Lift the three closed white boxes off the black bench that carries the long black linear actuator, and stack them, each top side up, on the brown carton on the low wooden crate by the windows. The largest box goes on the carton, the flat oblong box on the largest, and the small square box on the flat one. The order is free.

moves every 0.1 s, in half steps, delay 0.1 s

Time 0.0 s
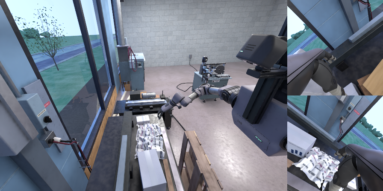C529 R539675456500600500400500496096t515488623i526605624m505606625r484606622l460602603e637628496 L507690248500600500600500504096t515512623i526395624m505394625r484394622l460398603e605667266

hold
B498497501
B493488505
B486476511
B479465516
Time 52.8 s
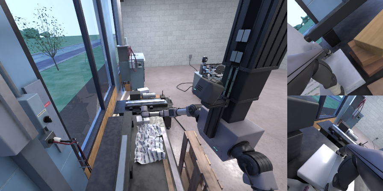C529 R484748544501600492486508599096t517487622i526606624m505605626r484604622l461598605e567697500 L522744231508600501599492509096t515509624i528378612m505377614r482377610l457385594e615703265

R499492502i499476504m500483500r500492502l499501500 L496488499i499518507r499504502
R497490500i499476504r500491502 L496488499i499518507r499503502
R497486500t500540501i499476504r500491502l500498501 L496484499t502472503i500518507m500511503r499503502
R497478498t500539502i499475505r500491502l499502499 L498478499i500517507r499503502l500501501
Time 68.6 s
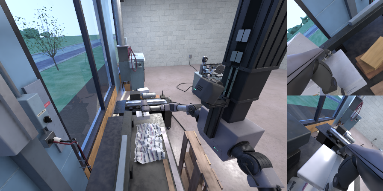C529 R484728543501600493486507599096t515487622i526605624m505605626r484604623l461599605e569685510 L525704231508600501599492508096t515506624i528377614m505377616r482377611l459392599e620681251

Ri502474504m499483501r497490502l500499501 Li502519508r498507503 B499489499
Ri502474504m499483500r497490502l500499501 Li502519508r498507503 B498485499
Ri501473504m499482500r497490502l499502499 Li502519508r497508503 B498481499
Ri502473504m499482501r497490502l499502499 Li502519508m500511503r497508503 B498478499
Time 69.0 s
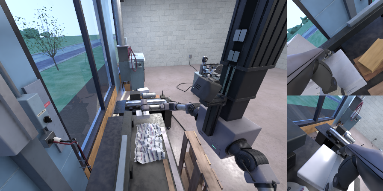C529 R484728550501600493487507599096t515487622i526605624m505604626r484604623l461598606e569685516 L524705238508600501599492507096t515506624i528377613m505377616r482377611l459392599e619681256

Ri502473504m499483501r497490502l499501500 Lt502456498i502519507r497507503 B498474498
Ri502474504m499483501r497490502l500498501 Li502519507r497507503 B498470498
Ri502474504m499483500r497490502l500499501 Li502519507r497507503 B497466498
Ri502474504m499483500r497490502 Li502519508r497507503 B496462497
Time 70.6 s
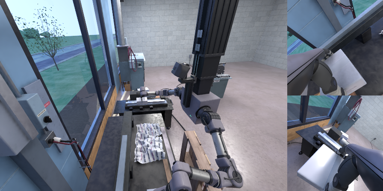C529 R480728638501600493490507599096t516487622i526605624m505604626r484604623l461597606e564685601 L509704325508600500600492504096t515505624i528376613m505376616r482376611l459392599e604681340

Ri502473504m499482501r497490502 Li503518508r497509504 B493427495
Rt500537502i502474504m499483500r497491502l500499500 Li503518508r497509504 B493426495
Ri502474504m499483500r497491502 Li503519508r497509504 B493426495
Ri502474504m499483500r497490502 Li503518508r497509504 B493424495
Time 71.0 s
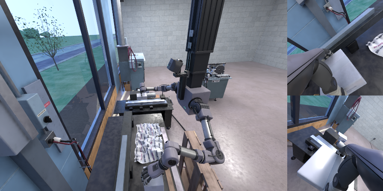C529 R480728672500600493492507599096t516487622i526605624m505605626r484604623l462596606e564685634 L504704358508600500600492502096t515505624i528376613m505376616r482376611l459392599e600681372

Ri502473504m499482501r498489502l498505497 Li503518508r497509504 B493424495
Ri502473504m499482501r498489502l498507497 Li503518508r497509504 B493422495
Ri502473504m499482501r498490502l498506497 Li503518508r497509504 B493422495
Ri502474504m499483500r497491502l500501500 Li503518508r497509504 B493421495
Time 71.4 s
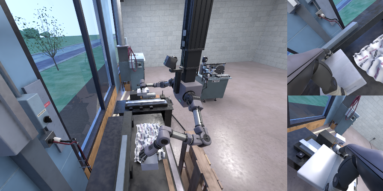C529 R480728706500600493493507600096t516486622i526604624m505604626r484604623l461600604e563685667 L500704392508600500600492501096t515505624i528376613m505376616r482376611l459392599e595681405

Ri502474504m499483500r497491502l499500500 Li503518508r497509504 B493422495
Ri502474504m499483500r497491502l500498501 Li504518508r496509504 B493422495
Rt499537502i502474504m499483501r497491502l500497501 Li504518508r496509504 B493423495
Ri502474504m499483501r497491502l500498501 Li504518508r496509504 B493425495
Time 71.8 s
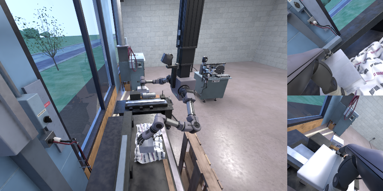C529 R481727742500600493495507600096t516486622i526605624m505604626r484604623l461598605e563685700 L496705427508600500600492499096t515505624i528376613m505376616r482376611l459392599e592681438

Ri502474504m499483501r497491502l499503499 Lt501457498i504518508r496509504 B493426495
Ri502474504m499483500r497490502l499504498 Li504518508r496510504 B493427495
Ri502474504m499483500r497490502l500498501 Li504518507r496510504 B494428495
Ri502474504m499483500r497490502 Lt502457498i504518507r496510504 B494429496
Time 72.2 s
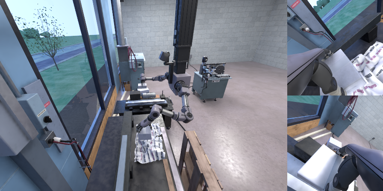C529 R482728774500600493496507600096t515487622i526605624m505604626r484604623l461599605e564685732 L492705460508600500600492498096t515505624i528376613m505376616r482376610l459392599e588681469

Ri502474504m499483501r497490502 Li504517507r496509504 B494431496
Ri502474504m499483501r497490502 Li504517508r496509504 B494434496
Ri502474504m499483501r497490502l500501500 Li504517508r496509504 B494437496
Ri502474504m499483500r497490502 Li504517508r496509504 B494438496
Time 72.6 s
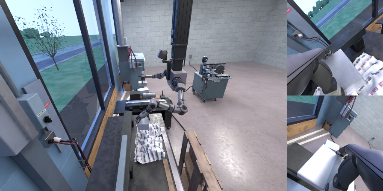C529 R483728804500600493497507600096t515487622i526605624m505605626r484604623l461597606e564685761 L490704489508600500600492497096t515505624i528376613m505376616r482376610l459392599e586681498

Rt500537502i502474504m499483500r497490502 Li504517507r496509504 B495441496
Ri502474504m499482501r497490502l499503498 Li504517507r496509504 B495444496
Ri502474504m499482501r497490502 Li504517507r496509504 B495448496
Ri502474504m499482501r497490502 Li504517507r496509504 B495450497
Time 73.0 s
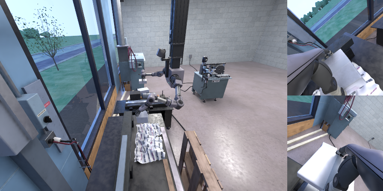C529 R485727830500600493499507600096t515487622i526605624m505604626r484604623l461597606e566685786 L488704515508600500600492495096t515505624i528376612m505376616r482376610l459392599e584681522

Ri502474504m499483500r497490502l500502499 Li504517507r496509504 B496454497
Ri502474504m499482501r497490502l499503498 Li504517508r496509504 B496457497
Ri502474504m499482501r497490502 Li504517508r496510504 B497462497
Rt501537503i502474504m499482501r497490502 Li504517507r496510504 B497465498
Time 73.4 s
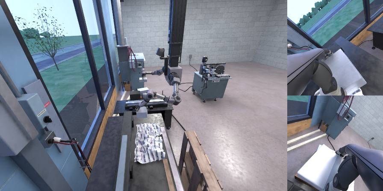C529 R487727850500600493499507600096t515487622i526605624m505604626r484604623l461597606e567685804 L486705535508600500599492494096t515505624i528376612m505376616r482376610l459392599e583681541

Ri502474504m499483500r497490502l500502499 Li504517507r496510504 B497468498
Ri502474504m499483501r497491502 Li505517507r496509504 B497472498
Ri502474504m499483501r497491501 Li505517507r496509504 B498475498
Ri502474504m499482501r497490502l499503498 Li505517507r495509504 B499480499
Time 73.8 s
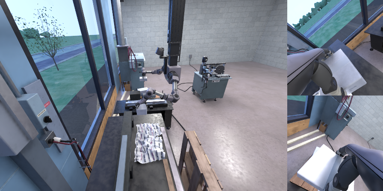C529 R488727863500600493500507600096t515486622i526604624m505604626r484604623l461597606e568685817 L486705548508600500599492494096t515505624i528376612m505376616r482376610l459392599e582681553

Ri502474504m499482501r497490502 Li505517507r495509504 B499484499
Ri502474504m499483501r497491502 Li505517507r495509504 B499488500
Ri502474504m499483501r497491502 Li505517507r495510504 B499492500
Ri502474504m499483501r497491502 Li505517507r495510504
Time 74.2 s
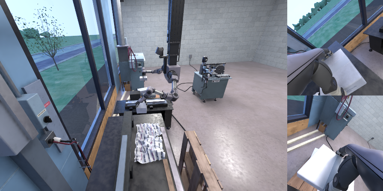C529 R488727868500600493500507600096t515486622i526604624m505604626r484604623l462596606e568685822 L486705553508600500599492494096t515505624i528376612m505376616r482376610l459392599e582681559

Ri502474504m499483501r497491502 Li505517507r495510504 B502497498
Ri502474504m499483501r497491502 Li505516507r495509504 B505492495
Ri502475504m499483500r497491501l500502499 Li505516507r495509504 B510485492
Ri502475504m499483500r497491501 Li505516507r495509504 B515477488
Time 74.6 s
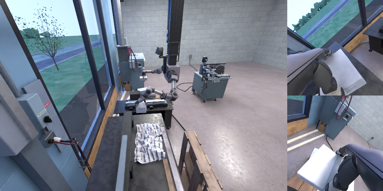C529 R488728872500600493501507600096t515486622i526604624m505604626r484604623l462596606e567685826 L482704557508600499599492493096t515505624i528376612m505376616r482376610l459392599e578681562

Ri502474504m499483501r497491502l499504498 Li505516507r495509504 B520470484
Ri502474504m499483501r497491502 Li505516507r495510504 B523464481
Rt501537503i502474504m499483501r497491502l499503499 Li505516507r495510504 B526459478
Ri502475504m499483501r497491502l500498501 Li505516507r495510504 B529453475
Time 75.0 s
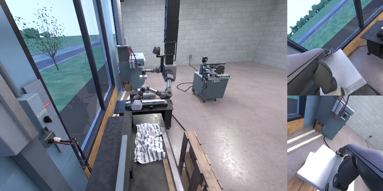C529 R487728891499600493507507600096t515486622i526604624m505604626r484604623l461599605e564684841 L464704577508600499599492487096t515505624i528376612m505376616r482376610l459392599e561681577

Ri502475503m499483500r497491502l500498501 Li505516507r495509504 B533449472
Ri502475503m499483500r497491502 Li505516507r495509504 B534446471
Ri502475504m499483501r497491501l500499500 Li505516507r495509504 B537442469
Ri502475504m499483501r497491501 L496494502500500503500i505516507r495510504 B538440468
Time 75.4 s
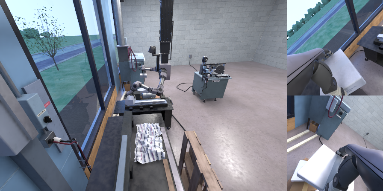C529 R489728922499600493515507599096t516486622i526604624m505604626r484603623l461597606e561684865 L439704612508600498597492479096t515505624i528376612m505376615r482376610l459392599e535681603

Ri502475504m499483501r497492501 Li505516507r495510504 B539438467
Ri502474504m499483501r497491502l498507496 Li505516507r495510504 B539438467
Ri502474504m499483501r497491502l498507496 Li505516507r495509504 B538438467
Ri502475503m499483500r497491502l499504498 Li505516507r495509504 B537440467
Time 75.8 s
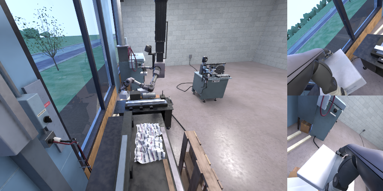C529 R493727957498600494525507597096t516486622i526604624m505604626r484603623l460602603e560684893 L414704653507600498595492470096t515505624i528376612m505376615r482376610l459392599e509681634

Ri502475503m499483500r497492502 Li505516507r495510504 B537441468
Ri502475503m499483500r497492502 Li505516507r495510504 B535446471
Rt500537503i502475504m499483501r497492502 Li505516507r494510504 B533448473
Ri502476504m499483500r497491501 L498494499i505516507r494510504 B529454475
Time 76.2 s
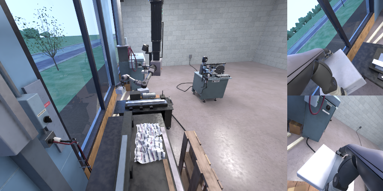C529 R501727989497600494533507594096t516486622i526604624m505604626r484604623l460603603e561684919 L394704692507600497592492461096t515505624i528376612m505376615r482376610l459392599e488681665

Ri502475504m499483500r497491501 Li506516507r494510504 B527458477
Ri502475504m499483501r497492501 Li506516507r494510504 B523464480
Ri502475504m499483501r497491502 Li506516507r494510504 B520470484
Ri502475504m499483501r497491502 Li506516507r494510504 B515477487
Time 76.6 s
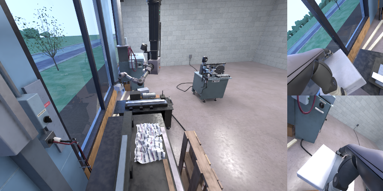C529 R508727999497600494539507592096t516486622i526604624m505604626r484603623l460603603e564684936 L383705720507600497589492456096t515505624i528376612m505376615r482376610l459392599e475681687

Ri502475503m499483500r497491502 Li506516507r494510504 B511484491
Ri502475503m499483500r497492502 Li506516507r494510505 B506490495
Ri502475504m499483501r497492502 Li506516507r494510505
Ri502476504m499483501r497492502 Li506516507r494510505
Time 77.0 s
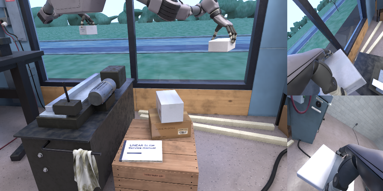C522 R616531540495600504580507441096t516486622i526604624m505604626r484604623l460603603e532489503 L364509729495600494436492424096t515505624i528376612m505376615r482376610l459392599e311485648

Ri502476504m499483501r497491501 Li506516507r494511505
Ri502475503m499483500r497491501 Li506516507r494511505
Ri502475503m499483500r497492501 Li506516507r494511505
R499502502t502536495i498474496m500479496r500499499 Li506516507r494511505
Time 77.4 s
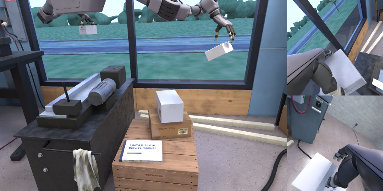C522 R616531540495600504580507441051t515519625i524581627m505588626r485596624l460603603e532488503 L364509729495600494436492424096t515505624i528376612m505376615r482376610l459392599e310485648

Rt504541482i498470491m500471494r500500499 Li506516507r494511505
R499500502t499506500i499494499m500501500r500505498 Li506516507r494511505
Ri500503502m500509502r500501499l500498501 Li506516507r494511505
Rt498484507i500504503m500509502r500498499 Li506516507r494511505
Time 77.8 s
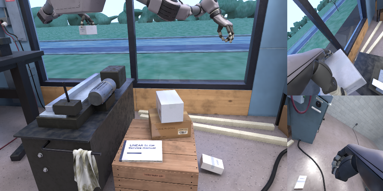C522 R616531540495600504580507441018t516539623i522565625m505578625r485599622l460602603e532488503 L364509729495600494436492424096t515505624i528376612m505376615r482376610l459392599e311485648

Rt499496502i500498501m500496500 Li506516507r494511505
Rt500501500i500496500r500495500 Li506516507r494511505
Ri500495500m500495500r500495500 Li506516507r494511505
Rt500502500i499495500m500495500r500495500l499504498 Li506516507r494511505
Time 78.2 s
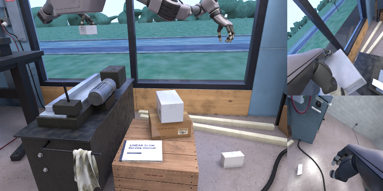C522 R616531540495600504580507441018t515535624i522562625m505574625r485593622l461601604e532488503 L364509729495600494436492424096t515505624i528376612m505376615r482376611l459392599e311485648

Ri500495500m500495500r500495500 Li506516507r494512505
Ri499495500m500495500r500495500 Li506516507r494512505
Rt500502500i499494500m500495500r500495500 Li506516507r494511505
Rt500503500i499494500m500495500r500495500 Li506516507r494511505
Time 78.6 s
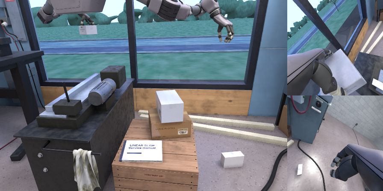C522 R616531540495600504580507441010t515536624i521555626m505568625r486586622l460605601e532488503 L364509729495600494436492424096t515505624i528376612m505376615r482376611l459392599e311485648

Rm500495500r500495500 Li506516507r494511505
Rt500503500m500495500r500495500 Li506516507r494512505
Rt500503500m500495500r500495500 Li506516507r494512505
Rt500503500m500495500r500495500 Li506516507r494512505
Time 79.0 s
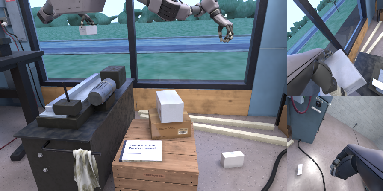C522 R616531540495600504580507441002t515539625i521552626m505561625r486580622l460605601e532488503 L364509729495600494436492424096t515505624i528376612m505376615r482376611l459392599e311485648

Rt500496500i501506500r502482500l504480508 L500494500i506516507r494511505
R506500496497498497500t500494500i501511501m500501500r501485501l508462509 L503502497i506516507r493511505
R513498491492494494500t500499500i500502500m500497500r501485500l509457505 L507512494i506516507r493512505
R526498481485488489500t500498500i500502500m500500499l505478500 L513526486i506516507r493512505
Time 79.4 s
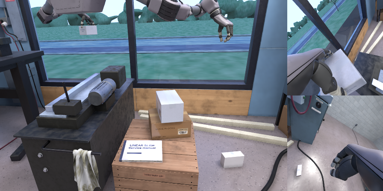C522 R617531539497600501582504442008t515536625i521559626m505559625r488563622l467569611e532489503 L365510728495600494436492424096t515505624i528376612m505376615r482376611l459392599e310485647

R535496476481484485500t500498500i500500499m500501500r500497499l502492499 L516538479503498499500i506516507r493512505
R537496471475480482500t500494500i501506499m500506500r500504500l499503499 L522554470i506516507r493511505
R535496470473478481500t500499500i500501500m500501501r500501500l500499500 L526562468503498499500i506516507r493511505
R535494470471478482500t500497500i500503500m500503500r500503500l500502500 L530570463i506516507r493512505
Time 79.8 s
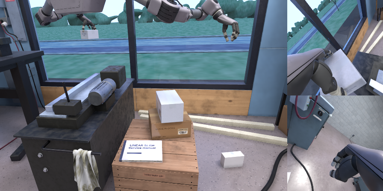C522 R625530532509598485588485455014t515533625i522561625m505561625r488562622l469562609e531491504 L369522722495600495437494423096t515505624i528376612m505376615r482376611l459392599e309490641

R532492473470480484500m500501500r500501500 L530572463503498499500i506516507r493512505
R528492477469480486500t500495500i500505500m500505500r500504500l499505500 L530572463i506516507r493512505
R525492478468480488500t500499500i500501500m500501500r500500499l500501500 L530570463503498499500i506516507r493511505
R524492480467480490500t500497500i500503500m500503500r500503500l499503500 L531572461i506516507r493511505
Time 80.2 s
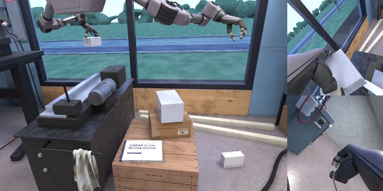C522 R632528526522591466591468474020t515530625i522564625m505564625r488564622l468565610e529493504 L375539714496600497438495422096t515505624i528376612m505376615r482376611l459392599e314505633

R521492483469480491500t500499500i500501500m500501500r500501500l500501500 L528572462503498499500i506516507r493512505
R517494486468480492500t500496500i500504500m500504500r500505500l499504500 L530570463i506516507r493512505
R517496488466480493500t500493500i501507500m500506500r499507500l499506500 L528564467503498499500i506516507r493512505
R516498490466482493500t500490500i501509500m500509500r499509500l498509500 L525556469i506516507r493511505
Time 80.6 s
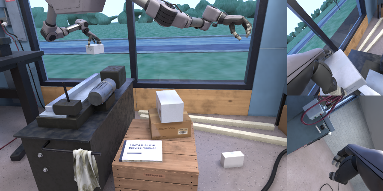C522 R637526522533579449591459497028t515526625i522568625m505568625r487569621l467569610e528495504 L381555706497600498439496421096t515505624i528376612m505376616r482376611l459392599e324519621

R512496492467482496500t500489500i501510500m500510500r499510500l498510500 L520544476i506516507r493511505
R510496493467482496500t500489500i501511500m500511500r499510500l498510500 L514530484i506516507r493512505
R511498496466482498500t500489500i501511500m500511500r499511500l498510500 L509518491503498499500i506516507r493512505
R510500498466482498500t500489500i501511500m500511500r499511500 L504506495i506516507r493512505
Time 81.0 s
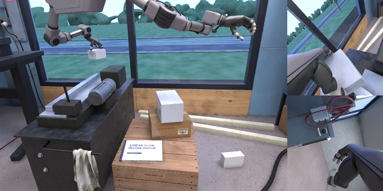C522 R640524519543563436589459519055t515512625i524582626m505582626r486582622l464583610e527497504 L385563702497600498440497420096t515505624i528376612m505376616r482376611l459392599e331525614

R509502500465482500500t500489500i501510500m500511500r499511500l498509498 Li506516507r493512505
R506504501465482500500t500489500i501510500m500511500r499511500l498510497 Li506516507r493511505
R505504502465482500500t500489500i501511500m500511500r499511500l498510496 Li507516507r493511505
R503506503467484500500t500489499i501511500m500511500r499509500l498508496 Li507516507r493512505
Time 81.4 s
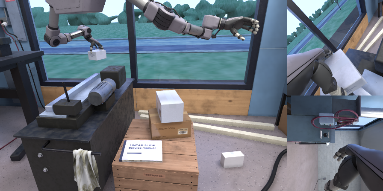C522 R642524519552545428585466541084t514498625i525596626m505596626r485597622l462595607e526499504 L385564701497600499440497420096t515505624i528376612m505376616r482376611l459392599e331525614

R503508503471486502500t501492499i500505500m500508500r499508500l499506497 Li507516507r493512505
R503506503478490501500i500503500 Li507516507r493512505
R501504503487494501500i500502500l499504498 Li507516507r493512505
R501502503493496501500t500499500 Li507516507r492512505
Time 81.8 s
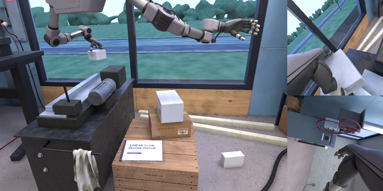C522 R642525519558533425582475552096t515490624i526603625m505604626r484604622l461600604e525500504 L385564701497600499440497420096t515505624i528376612m505376616r482376611l459392599e331525614

Li507516507r492512505
Li507517507r492511505
Li507517507r492511505
Li507517507r492512505
Li507516507r492512505 B505497503
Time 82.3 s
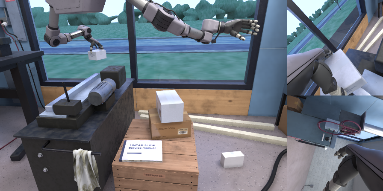C522 R643525519558532425581476553096t515489624i526604625m505604626r484604622l461601604e525500504 L385564701497600499440497420096t515505624i528376612m505376616r482376611l459392599e331525614

Li507516507r492512505 B513491508
Li507517507r492512505 B523484513
Li507517507r492511505 B532477518
Li507517507r492511505 B540472523
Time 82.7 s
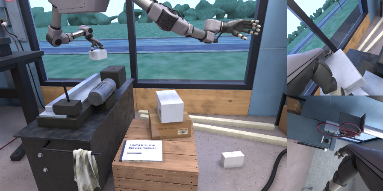C522 R653525532561532427579476556096t515489624i526604625m505604626r484604622l461601604e536500513 L389564704497600498443497418096t515505624i528376612m505376616r482376611l459392599e338525615

Li507517507r492512505 B546468526
Li507517507r492512505 B552465529
Li507517507r492512505 B555463531
Li507517507r492512505 B556462533
